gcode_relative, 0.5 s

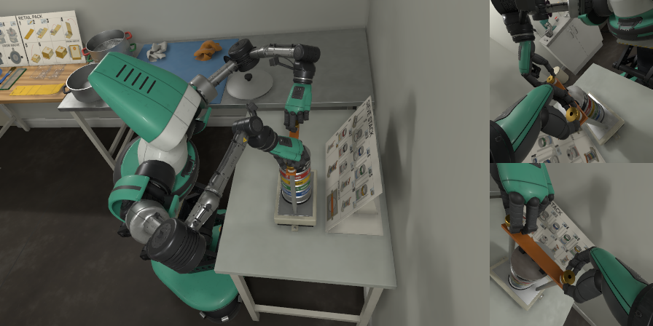R 494 -29 326, -2 1 -100, 96 27 -1, 22, tips 14 29 124, 23 67 125, 6 65 124, -10 41 58, -21 40 52. L 490 145 323, 0 -1 -100, 22 97 -1, 23, tips 14 -29 124, 24 -67 125, 6 -67 126, -10 -40 58, -21 -40 53. Base. Camera 593 -654 1113, -23 60 -76, 97 17 -16

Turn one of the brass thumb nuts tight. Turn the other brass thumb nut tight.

T1 G91 G1 X0.1 Y-0.9 Z0.0 A0.0 B-0.3 C-21.0 S7.3
T1 M100 (thumb) -0.2 -4.2 2.2
T1 M100 (index) 0.3 2.4 1.1
T1 M100 (middle) 0.1 3.4 1.2
T1 M100 (ring) 0.4 0.9 -1.0
T1 M100 (little) -0.6 1.3 -1.2
T2 G91 G1 X-0.8 Y0.8 Z-0.1 A0.0 B-0.1 C-21.3 S8.2
T2 M100 (index) 0.6 -1.3 0.8
T2 M100 (ring) -0.9 -2.0 -1.0
T2 M100 (little) -0.4 -0.9 -1.0
